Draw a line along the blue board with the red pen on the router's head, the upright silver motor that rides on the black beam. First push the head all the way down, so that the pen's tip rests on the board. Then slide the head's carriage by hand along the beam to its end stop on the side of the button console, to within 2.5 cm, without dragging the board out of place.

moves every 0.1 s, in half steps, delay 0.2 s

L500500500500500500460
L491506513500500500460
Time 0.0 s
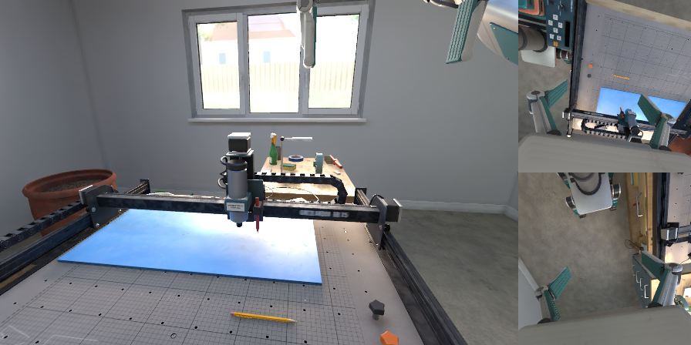C518 R687495389500600500401500515144e765450366 L535490321500600500401500515144e591444381

L479516534503500499460
L461530561505500498460
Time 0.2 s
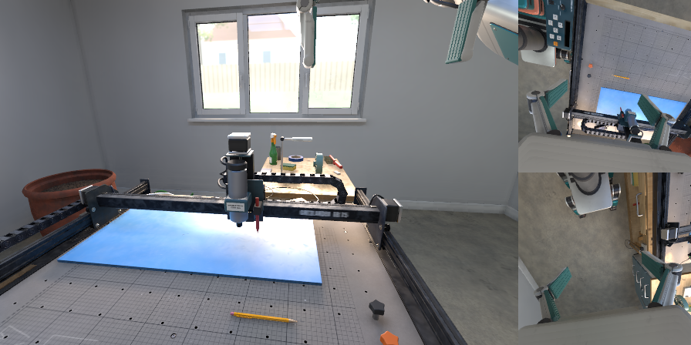C518 R687495389500600500401500515144e765450366 L535490321500600500401500515135e591444381

L447540583510500498460
L438548597512500499460
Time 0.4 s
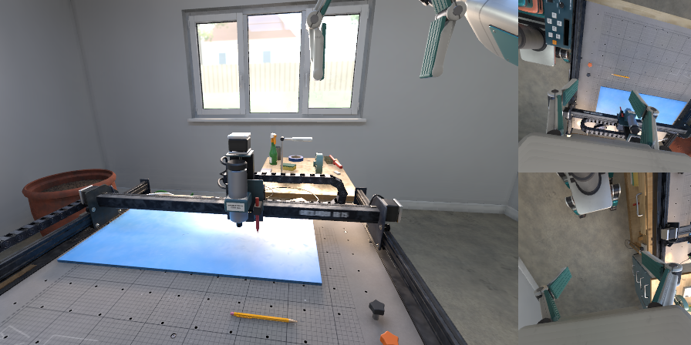C518 R687495389500600500401500515144e765450366 L532492325500600501401500515096e590446382

L435550604512500499460
L433552607512500499460
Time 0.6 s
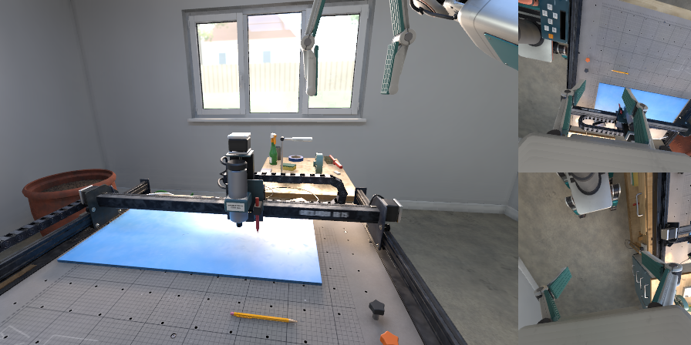C518 R687495389500600500401500515144e765450366 L527496333501600504401501515057e589450384

L432552609512500499460
L430552608513500500471
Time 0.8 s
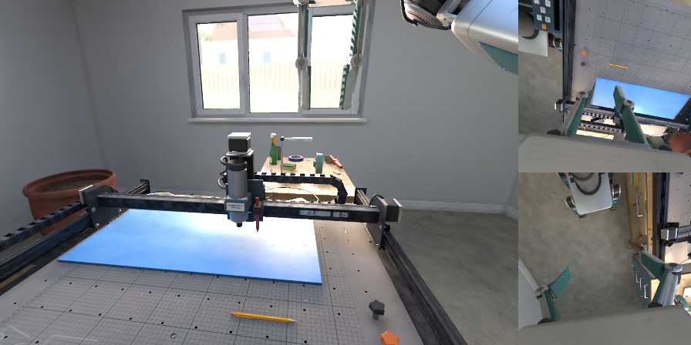C518 R687495389500600500401500515144e765450366 L522500341502600507401501515029e587454386

L433552607513500500500
L433552607513500500500
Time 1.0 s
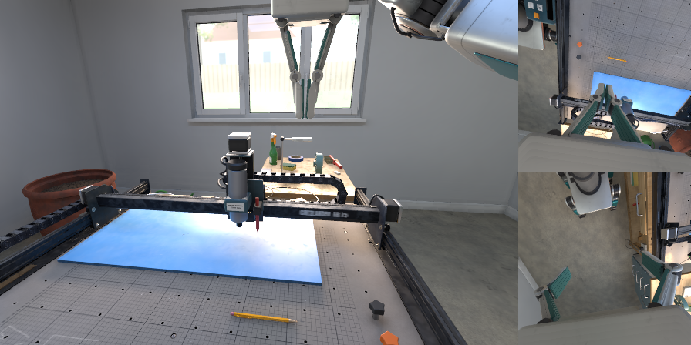C518 R687495389500600500401500515144e765450366 L516505350502600509401501515000e584459387

L433552607513500500500
L430552608513500500500
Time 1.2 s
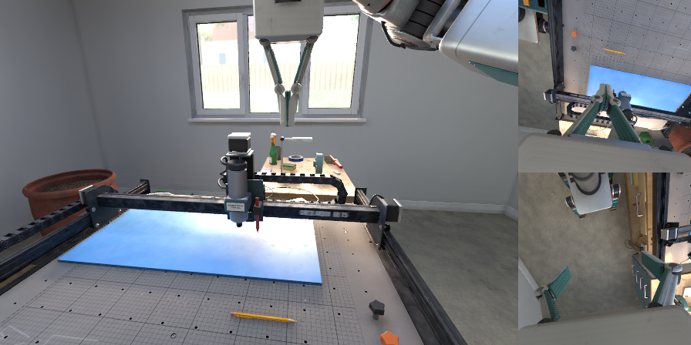C518 R687495389500600500401500515144e765450366 L510509359503599513401501515000e582464388

L430550608513500500500
L430550608513500500500e459562497
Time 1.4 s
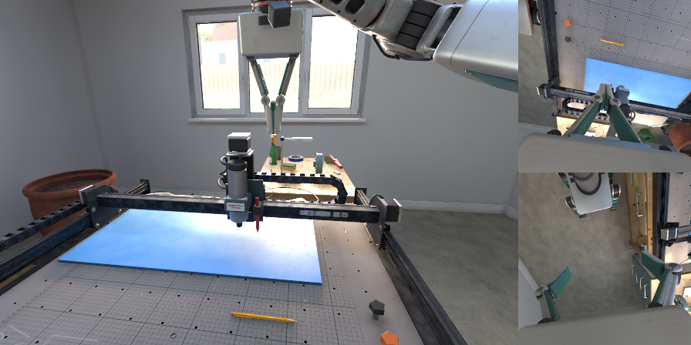C518 R687495389500600500401500515144e765450366 L505513368503599516401501515000e578469388

L431552607513500500500e459556493
L433550607513500502500
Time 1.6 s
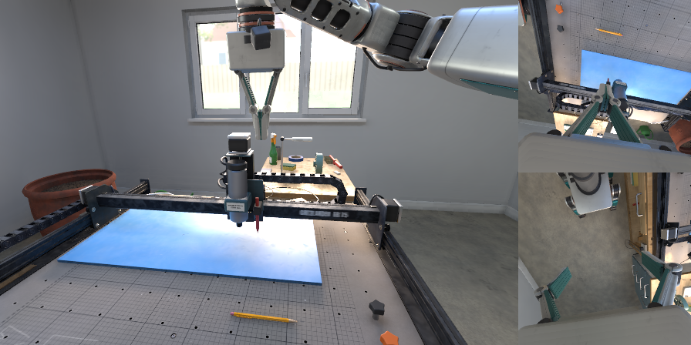C518 R687495389500600500401500515144e765450366 L499517377504598519401501515000e574474388

L435550604511500501500
L441544591e453554483
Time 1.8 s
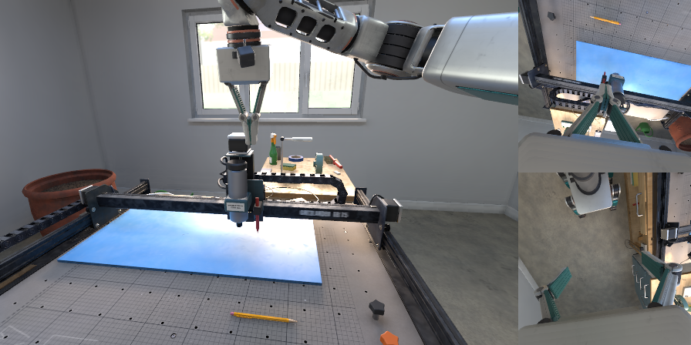C518 R687495389500600500401500515144e765450366 L493522385504598522401501515000e571478387

L451538576506498501500e460538482
L467524553
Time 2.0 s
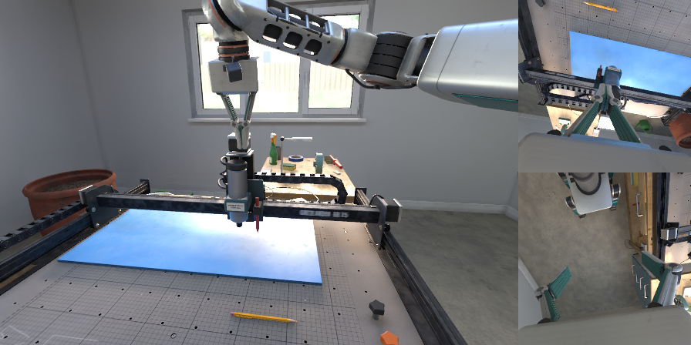C518 R687495389500600500401500515144e765450366 L488526393505597523401501515000e566483386

L483512530
hold
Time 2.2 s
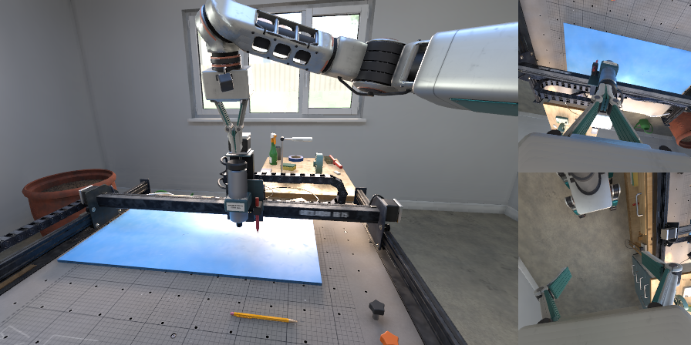C518 R687495389500600500401500515144e765450366 L485528399505597524401501515000e563485384

hold
hold
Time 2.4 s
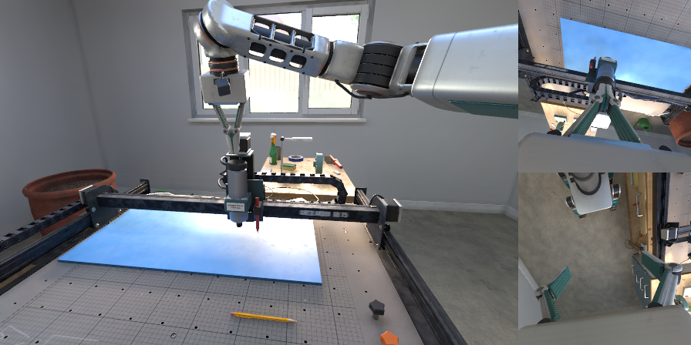C518 R687495389500600500401500515144e765450366 L484529400504597525401501515000e563486384

L497522514502502501500
L496544530
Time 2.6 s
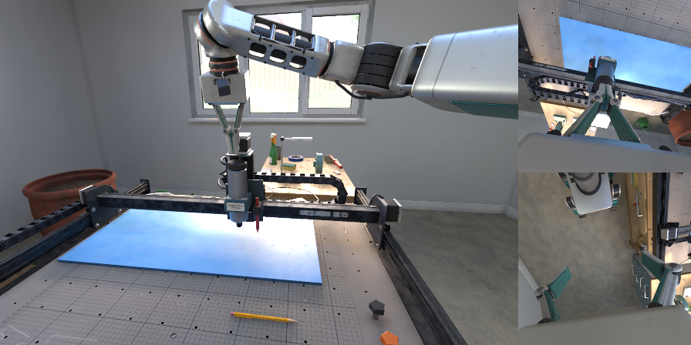C518 R687495389500600500401500515144e765450366 L484529400504597525401500515000e563486384

L497554528
L498550517
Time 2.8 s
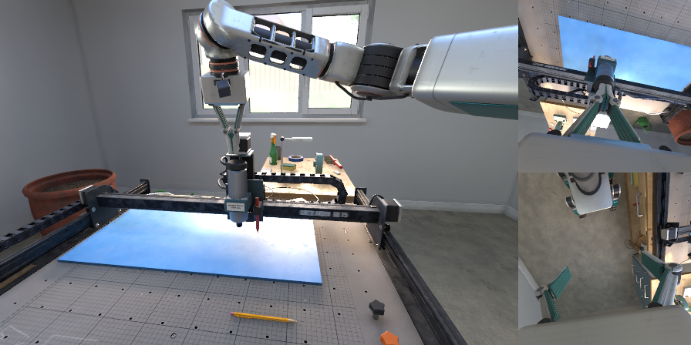C518 R687494389500600500401500515144e765450366 L484531402504597526401500515000e563489384

L500544504
L502544501
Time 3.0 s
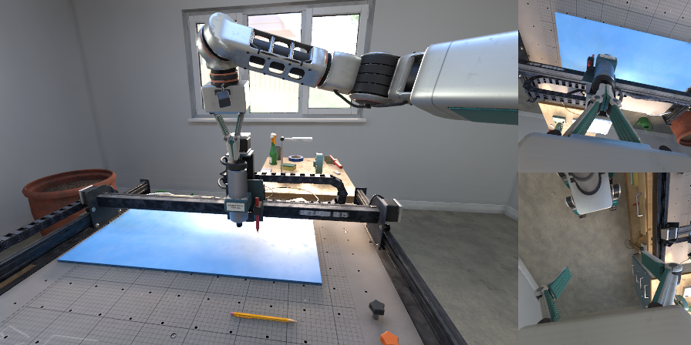C518 R687495389500600500401500515144e765450366 L483536404504597525401500516000e563492384

L500560500
L499580502
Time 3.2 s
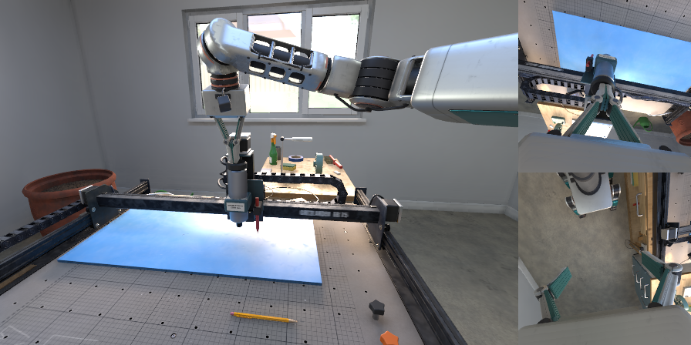C518 R687494388500600500401500515144e765450366 L483536404503596527401499516000e563494384

L499596502
L499602502
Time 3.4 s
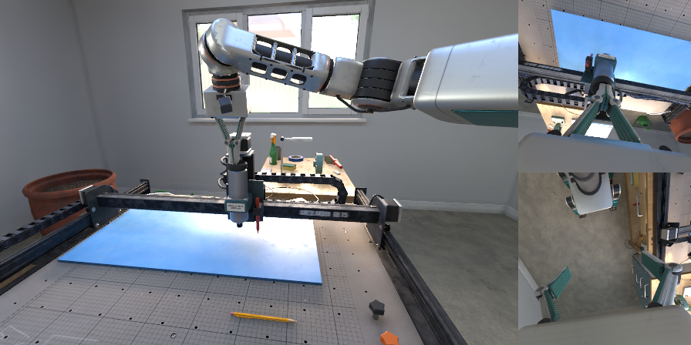C518 R688494388500600500401500515144e765450366 L484538404502596527401498515000e563495384

L499602502
L499600502
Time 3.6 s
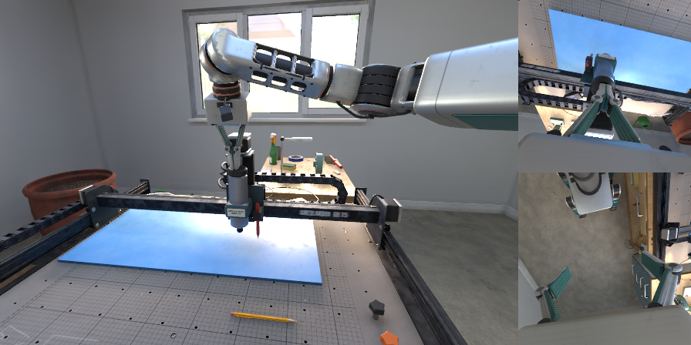C518 R688495388500600500401500515144e765450366 L484543404503596527401498515000e563499384

L499592502
L499582502
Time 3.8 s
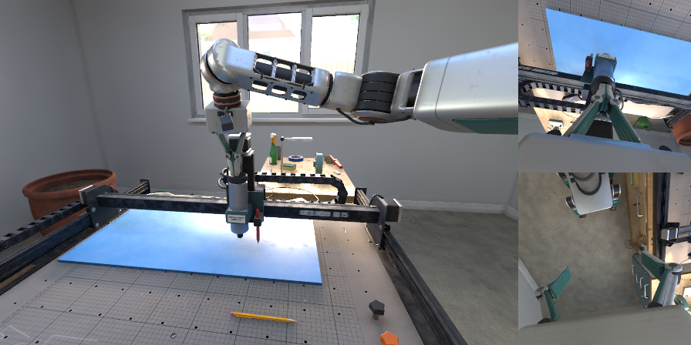C518 R688495388500600500401500515144e765450366 L484547404502596527401498515000e564502384

L499566502
L499554502
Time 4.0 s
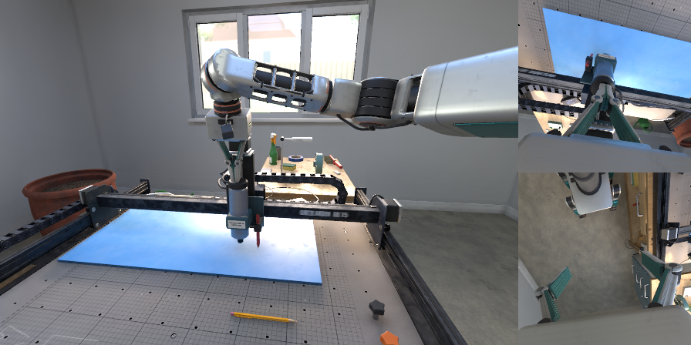C518 R688494388500600500401500515144e765450366 L484551404503596527401499515000e564505384

hold
hold
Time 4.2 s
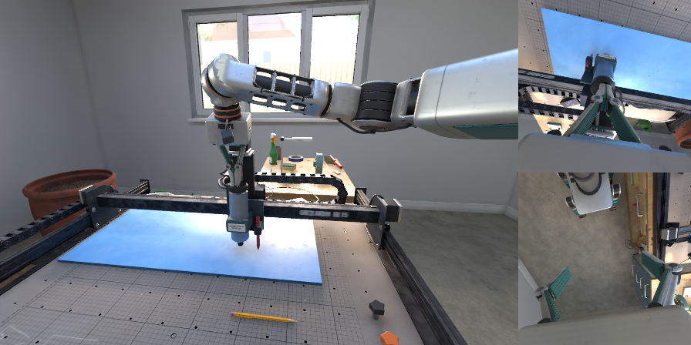C518 R688494388500600500401500515144e765450366 L484552404503596527401499515000e564505384

hold
L499546502
L499550502
L499556502
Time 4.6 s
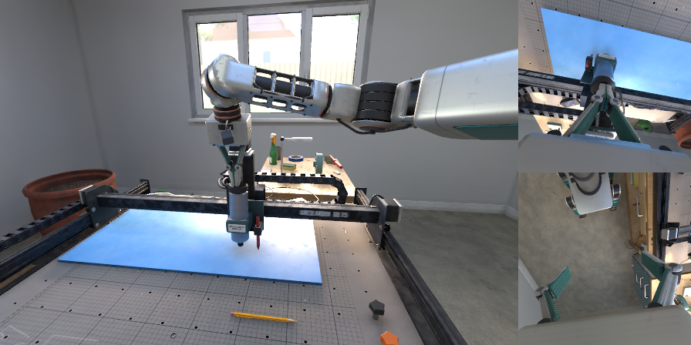C518 R688494388500600500401500515144e765450366 L484552404503596527401499515000e564505384

L499560502
L494508504498500499500
L491510504
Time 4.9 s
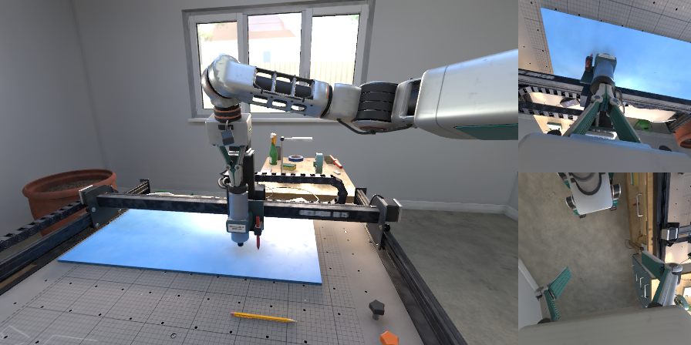C518 R688494388500600500401499515144e765450366 L484552404502596527401498515000e564506384

L491510504500500500500
hold
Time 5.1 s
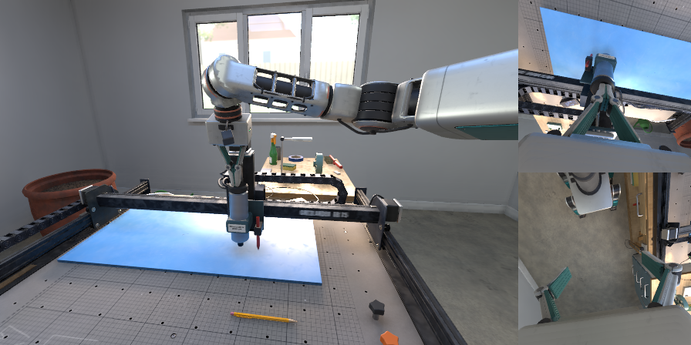C518 R688495388500600500401500515144e765450366 L484552404503596526401499515000e564505384

hold
hold
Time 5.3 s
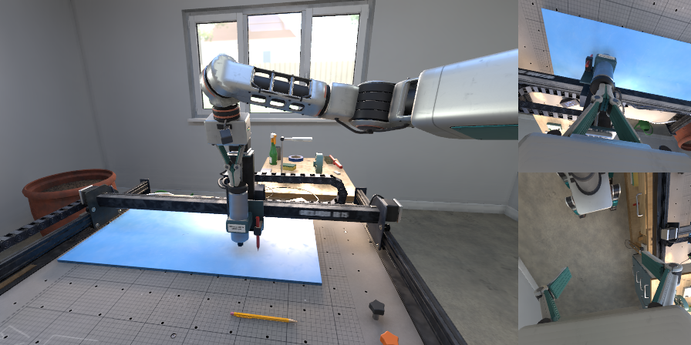C518 R687494388500600500401500515144e765450366 L483552404503596526401499515000e564505384

L497488501500500500540
L500464500500500500540
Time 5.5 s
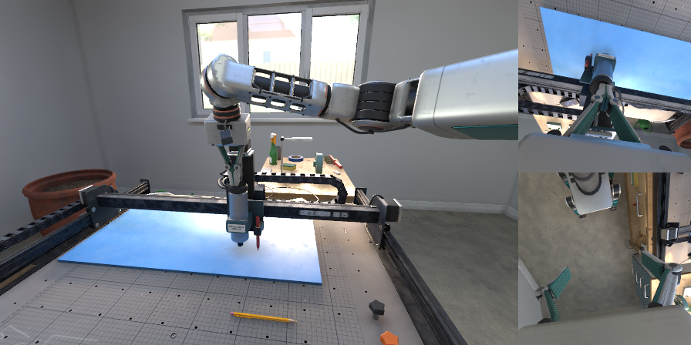C518 R687494388500600500401500515144e765450366 L483552404503596527401499515000e564505384

L501430498500500500540
L505404498498502499540
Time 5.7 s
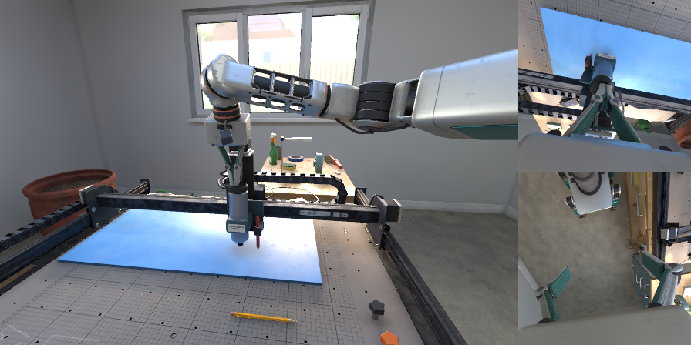C518 R687494389500600500401500515144e765450366 L483552404503596527401499515001e564504384

L505394507498502499540
L508402524498502499540
